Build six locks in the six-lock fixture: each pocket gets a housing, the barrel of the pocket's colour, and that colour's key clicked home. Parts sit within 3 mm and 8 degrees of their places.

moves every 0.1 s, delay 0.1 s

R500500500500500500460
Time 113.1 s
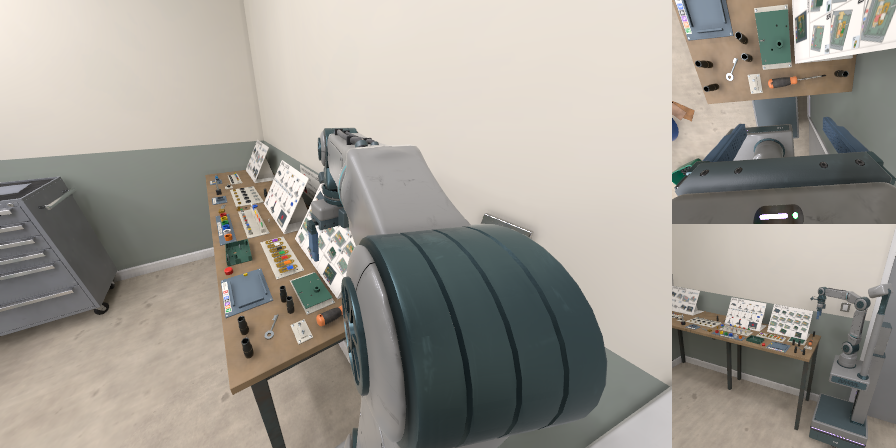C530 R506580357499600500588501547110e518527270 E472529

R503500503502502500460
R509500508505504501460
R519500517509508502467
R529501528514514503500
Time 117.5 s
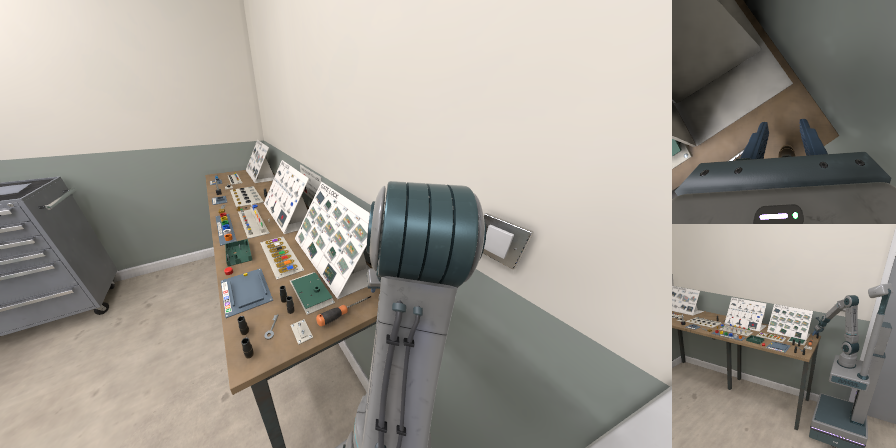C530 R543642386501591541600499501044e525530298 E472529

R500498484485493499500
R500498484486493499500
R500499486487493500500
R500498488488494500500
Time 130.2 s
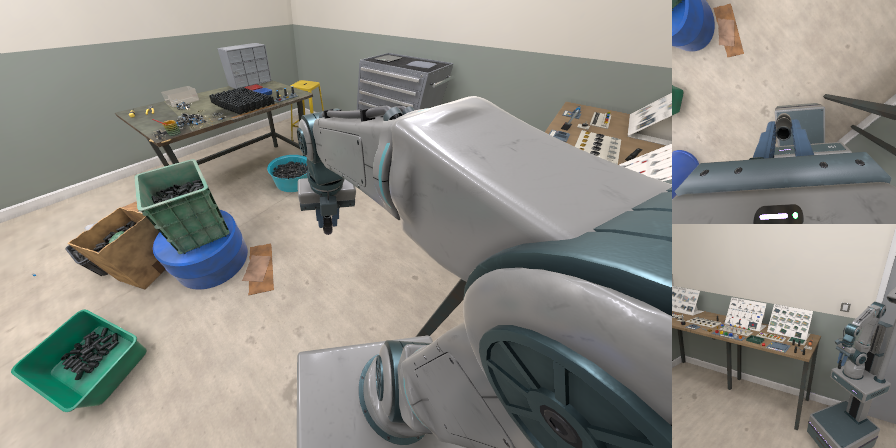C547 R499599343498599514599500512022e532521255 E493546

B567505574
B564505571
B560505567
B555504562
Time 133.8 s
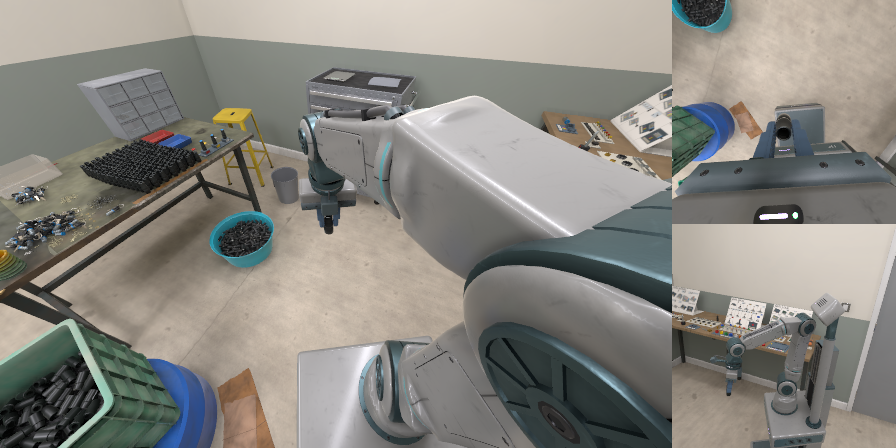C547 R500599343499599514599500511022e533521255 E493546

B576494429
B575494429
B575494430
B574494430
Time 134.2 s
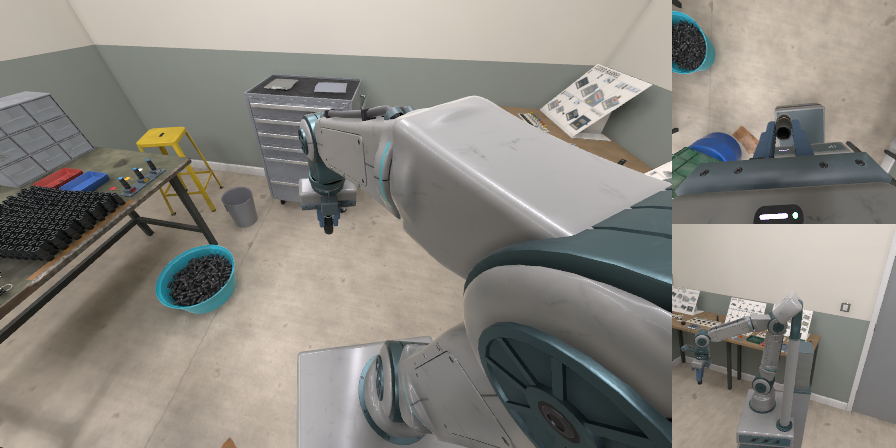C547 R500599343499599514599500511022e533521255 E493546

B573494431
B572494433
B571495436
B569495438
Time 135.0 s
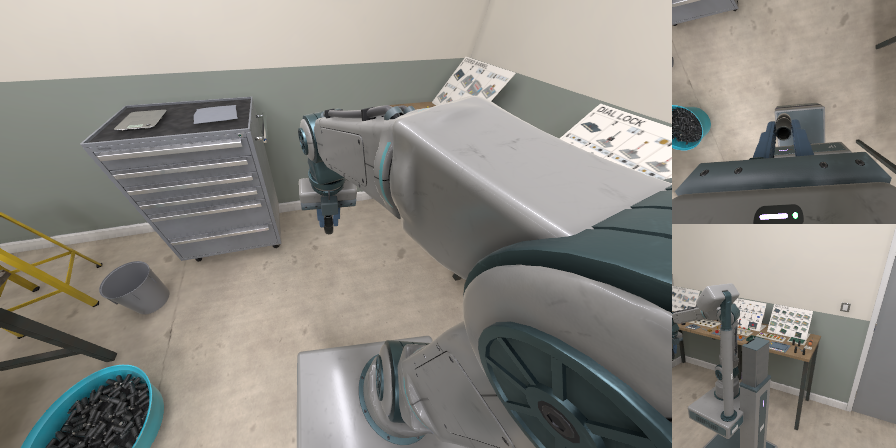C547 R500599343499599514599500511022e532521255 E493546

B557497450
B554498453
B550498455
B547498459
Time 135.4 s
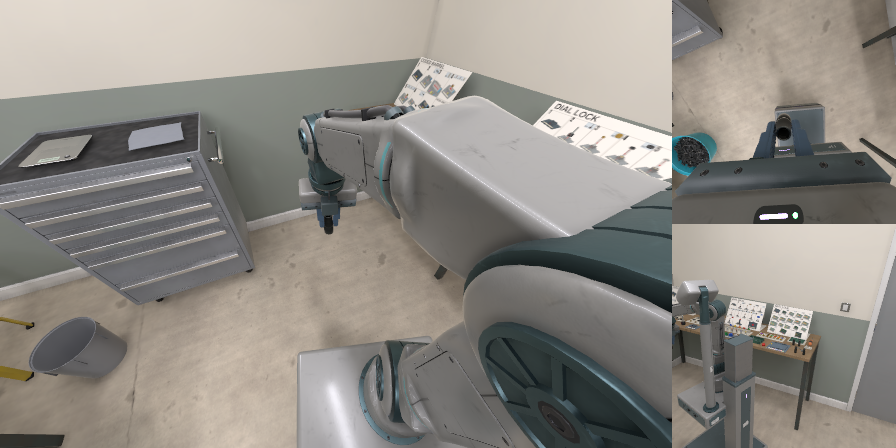C547 R500599343499599514599500511022e532521255 E493546

B543499461
R500500500 B540499466
B536499469
B532499472
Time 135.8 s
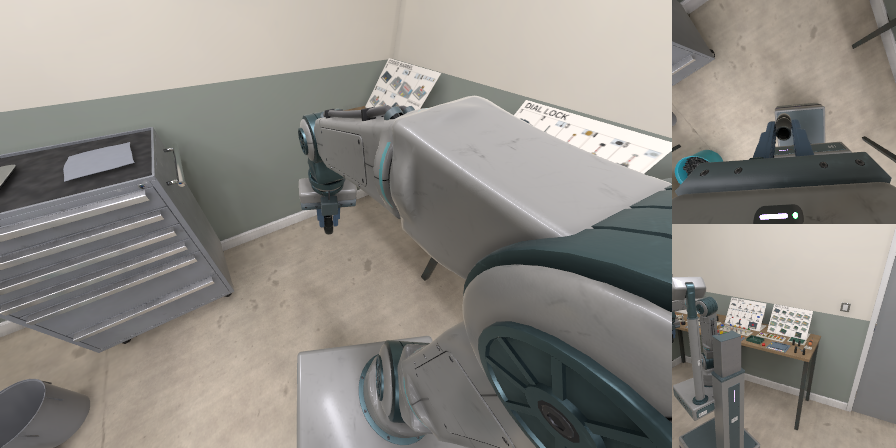C547 R500599343499599514599500511022e532521255 E493546

B527500476
B523500481
B519500484
R499500499 B515500486
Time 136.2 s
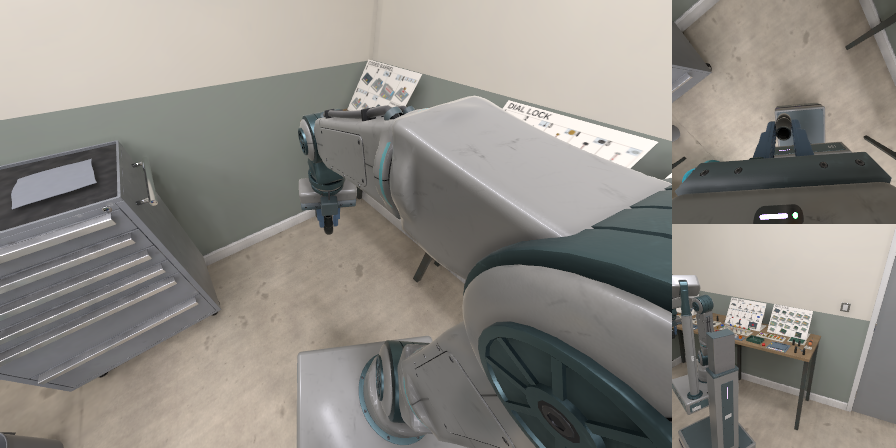C547 R500599343499599514599500511022e532521255 E493546

B510500490
B506500493
B502500495
B502500490
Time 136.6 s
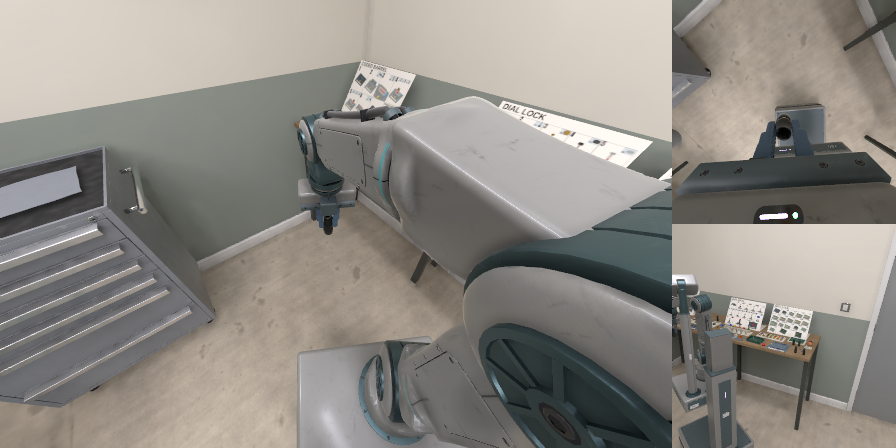C547 R500599343499599514599500511022e532521255 E493546

R500499500 B505500480
B510500469
R501500502 B514500461
B516500454
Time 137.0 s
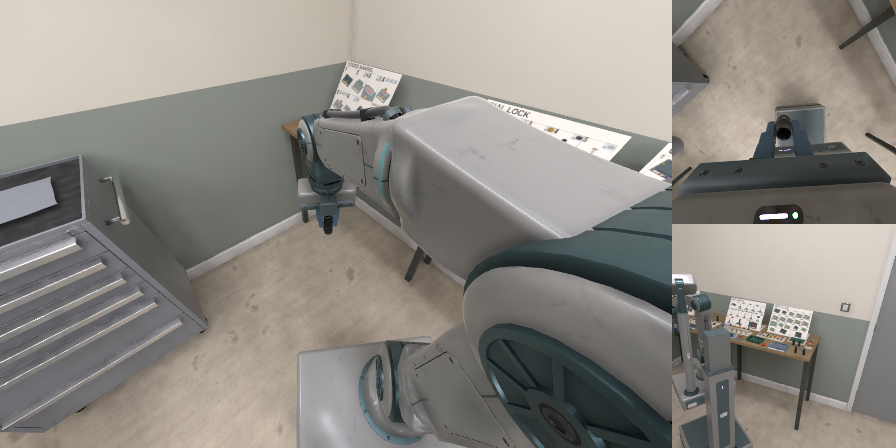C547 R500599343499599514599500511022e532521255 E493546

R501500500 B519499447
B521499439
B524499433
B525499429
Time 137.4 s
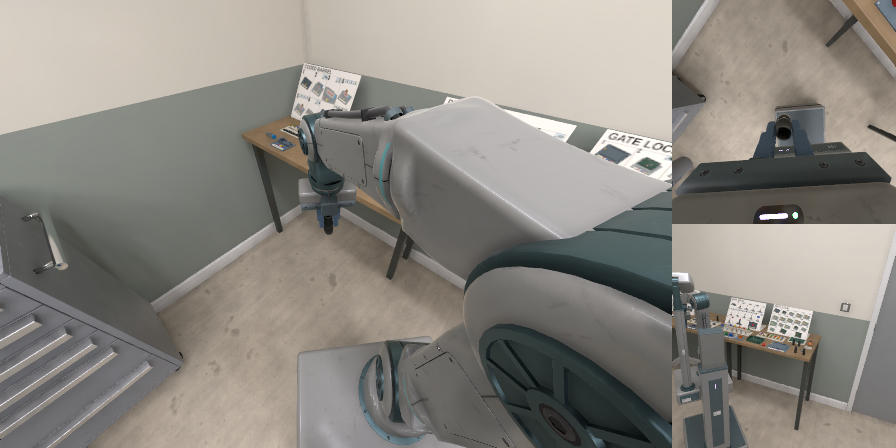C547 R500599343499599514599500511022e532521255 E493546

B527498424
B527498421
R501500501 B528498420
B527498422
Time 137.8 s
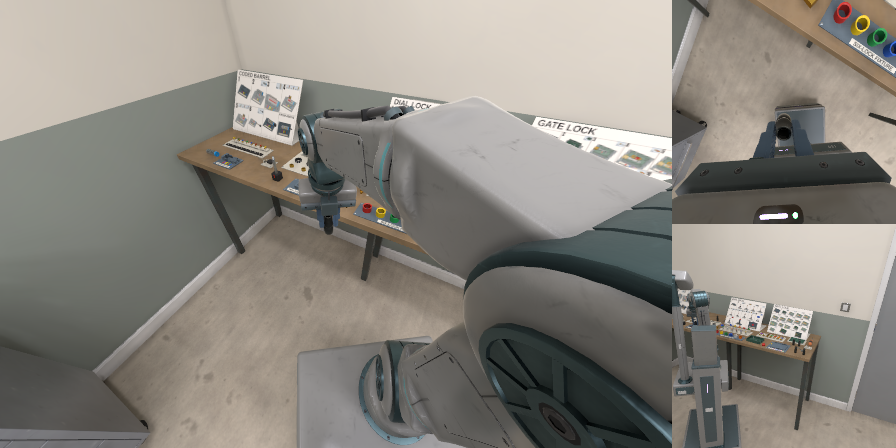C547 R500599343499599514599500511022e532521255 E493546

B527498422
B526498425
B525498429
B523498435
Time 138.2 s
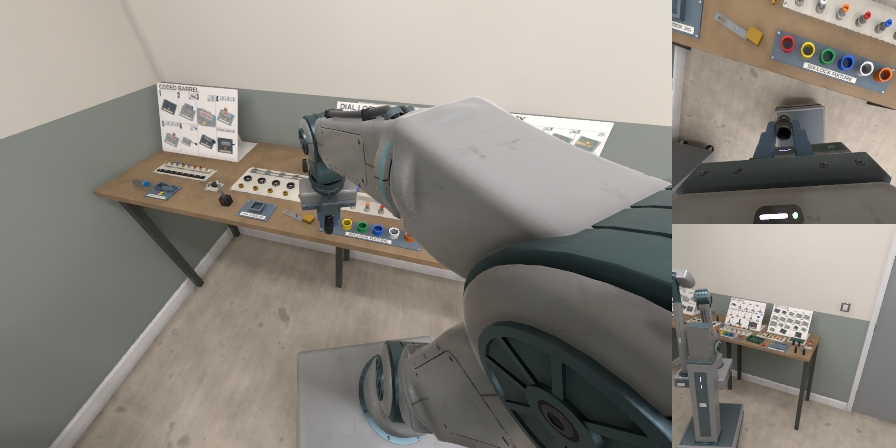C547 R500599343499599514599500511022e532521255 E493546

B520499442
B517499450
B515499457
B512499465
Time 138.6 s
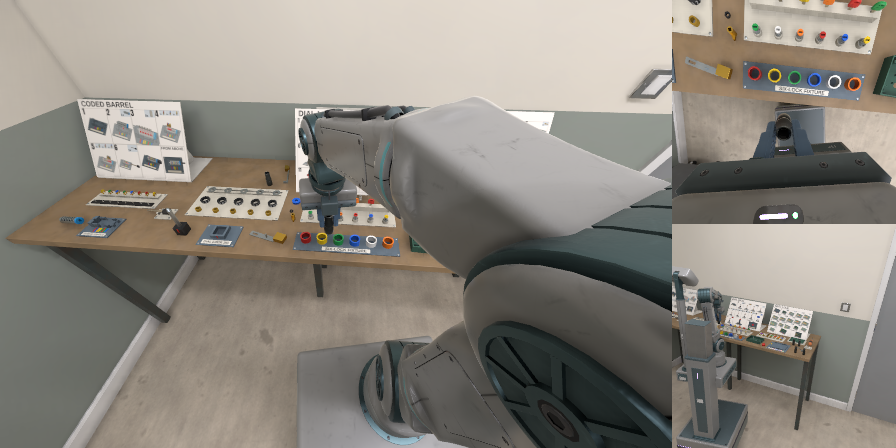C547 R500599343499599514599500511022e532521255 E493546

R499500500 B508499476
B504499486
R499499499
hold
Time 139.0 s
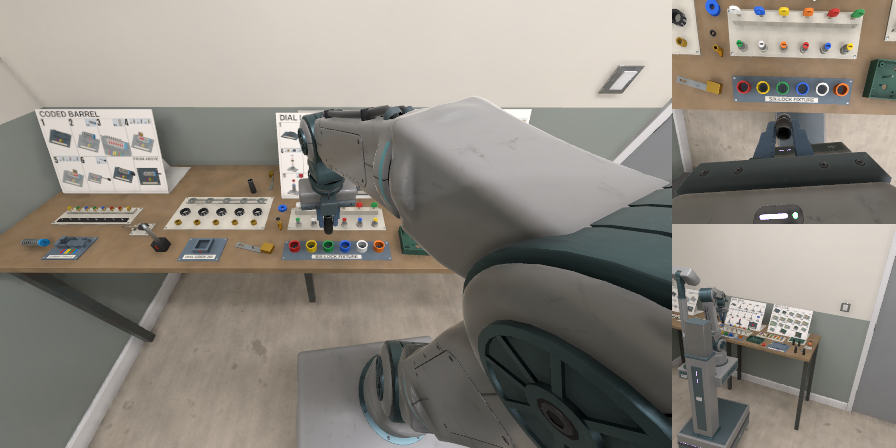C547 R500599343499599514599500511022e532521255 E493546

hold
hold
B500500500
B507500492
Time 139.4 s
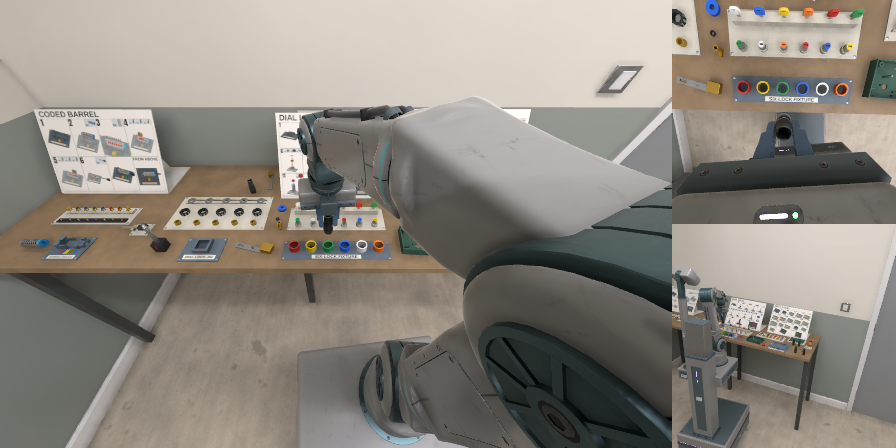C547 R500599343499599514599500511022e532521255 E493546

B522500478
B535499464
B540499462
B533499469
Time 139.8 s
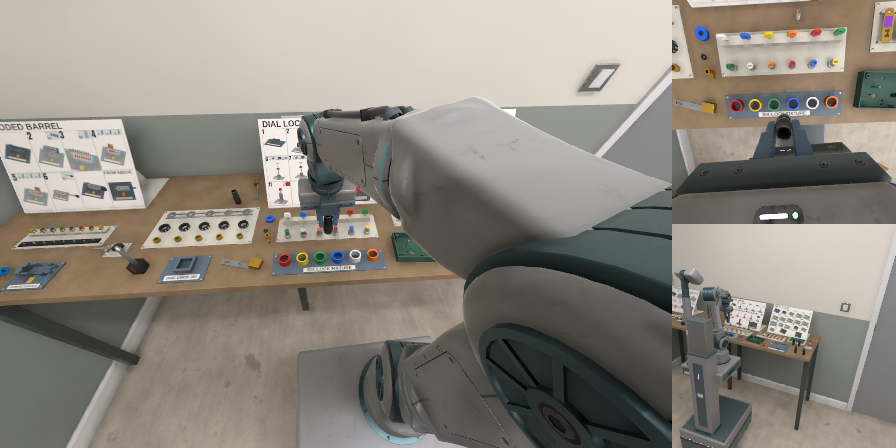C547 R500599343499599514599500511022e532521255 E493546

B518500484
hold
hold
hold
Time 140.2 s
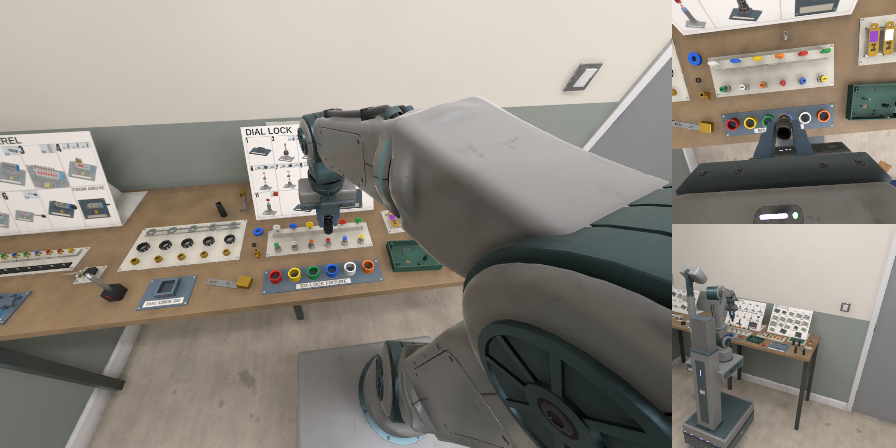C547 R500599343499599514599500511022e532521255 E493546

hold
hold
hold
hold
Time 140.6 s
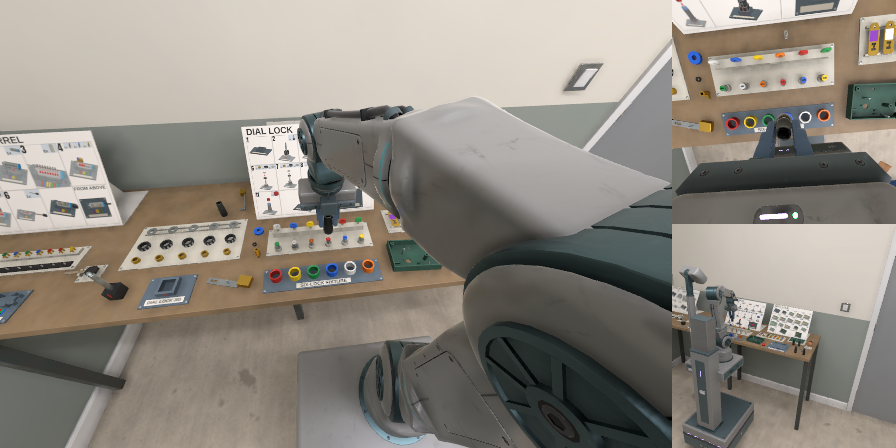C547 R500599343499599514599500511022e532521255 E493546

hold
hold
R494500494
R487501488
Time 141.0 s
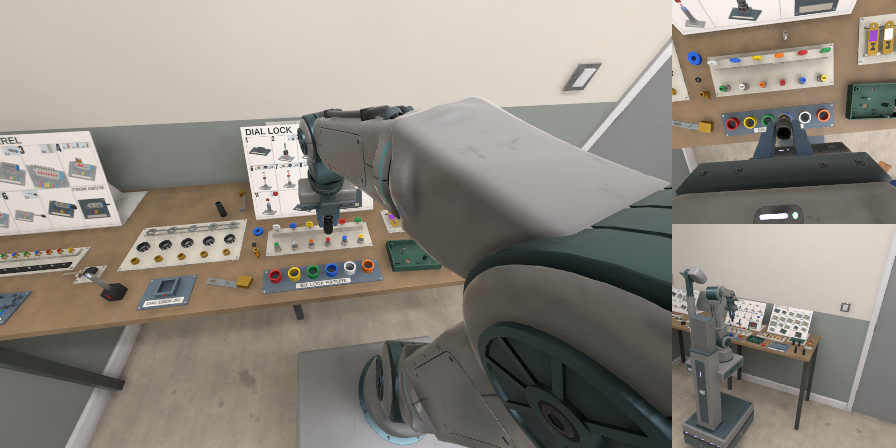C547 R499599342498599514599500511022e532521254 E493546

R481507483
R479517482500499500500
R482532485
R487543489
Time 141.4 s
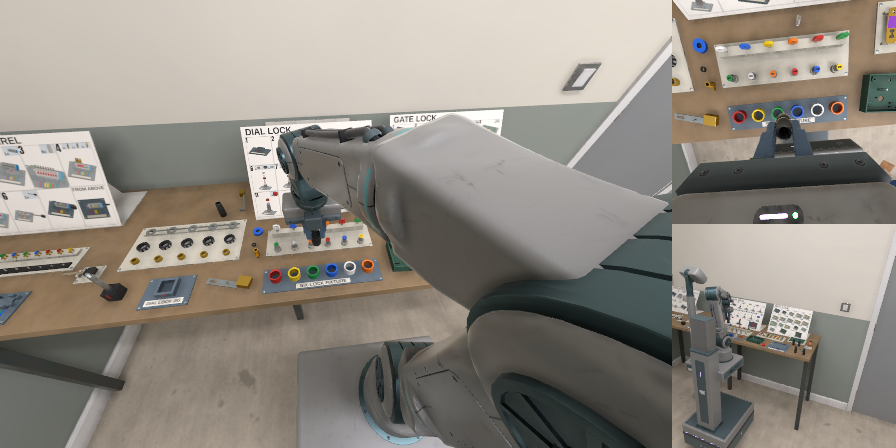C547 R491606335499599514599499511021e532522254 E493546

R493545494
R497540497500499501500
R499528499
R499517500
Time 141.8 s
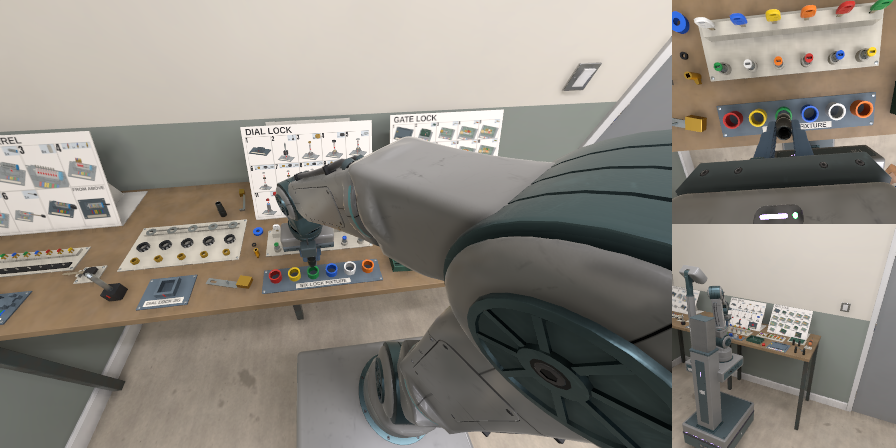C547 R488623333498599514599500512021e532521262 E493546

R500507500
R500502500
hold
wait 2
R501503499
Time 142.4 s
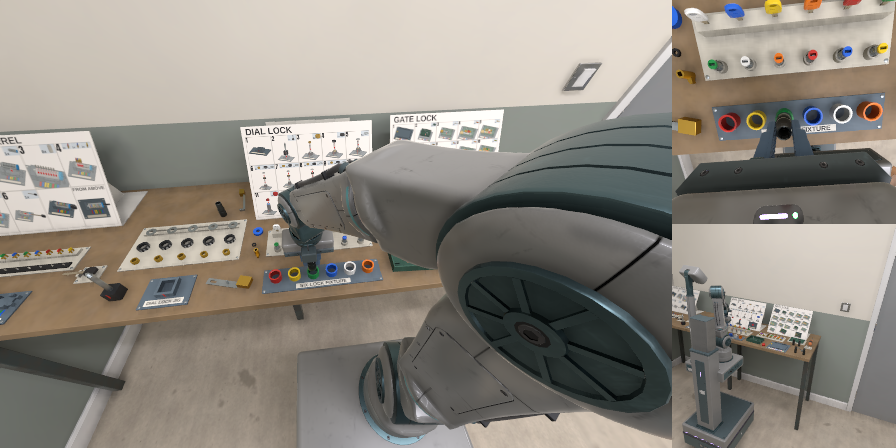C547 R488625333498599514599500512021e532521263 E493546

R500507498
R500509499
R500507500
R500505500
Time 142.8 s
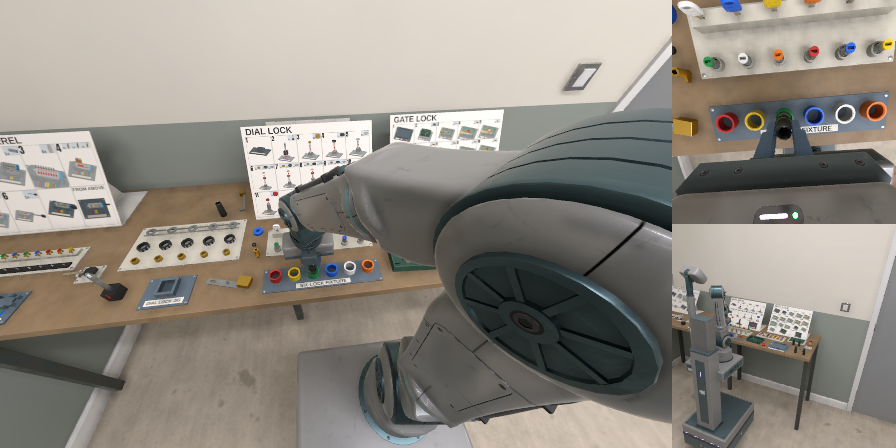C547 R488628333498599514599500512021e532521266 E493546

R500504500
hold
hold
hold
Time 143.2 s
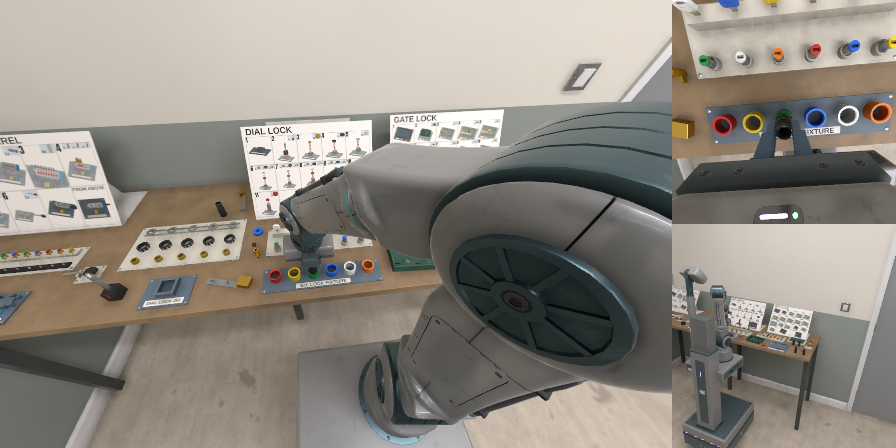C547 R488630333498599514599500512021e532521266 E493546

R500503500
R500507500
R500507500
R500506500
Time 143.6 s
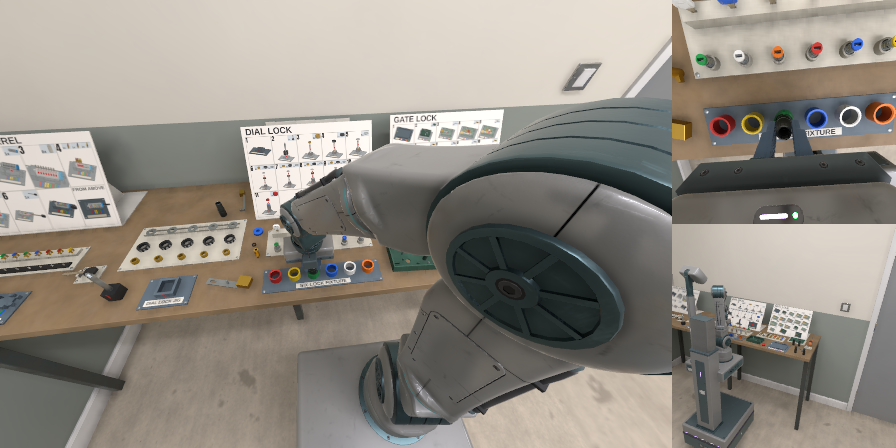C547 R488632333498599514599500512021e532521268 E493546

R500504500
R500503500
hold
hold
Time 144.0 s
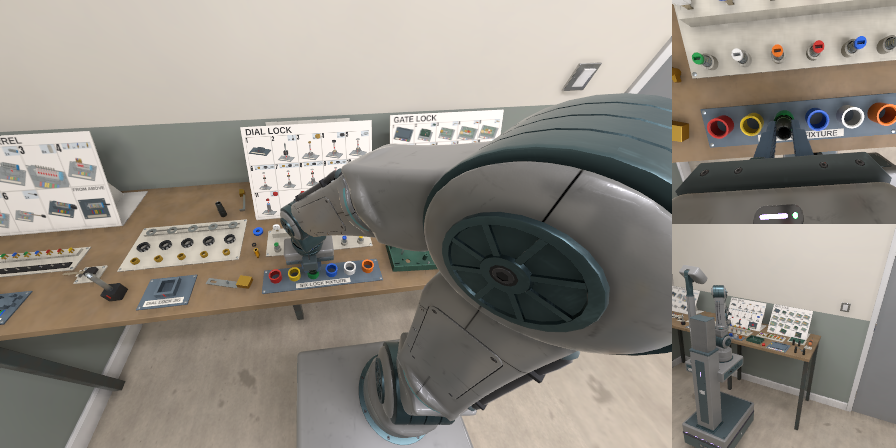C547 R488633333498599514599500512021e531521269 E493546

R500502500500500500523
hold
hold
hold
R501495500
